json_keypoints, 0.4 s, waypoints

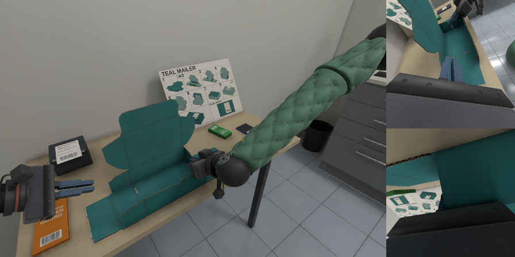R 820 56 47, 87 4 -50, -5 100 0, 3. L 808 376 127, 12 -88 -45, -83 16 -54, 5. Base. Camera 385 313 504, 73 -43 -54, -52 -85 -2
{"right": {"points": [716.4, 51.1, 107.1, 820.9, 45.1, 47.2, 819.7, 67.6, 47.2]}, "left": {"points": [793.4, 482.6, 181.0, 797.2, 378.4, 120.2, 818.1, 374.3, 133.8]}, "base": [0.0, 0.0, 0.000]}

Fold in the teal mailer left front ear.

{"right": {"points": [716.1, 51.0, 106.0, 820.7, 46.2, 46.6, 819.7, 66.7, 46.6]}, "left": {"points": [735.7, 463.5, 168.9, 752.0, 376.1, 87.1, 766.0, 363.9, 107.6]}, "base": [-0.6, 0.0, 0.000]}
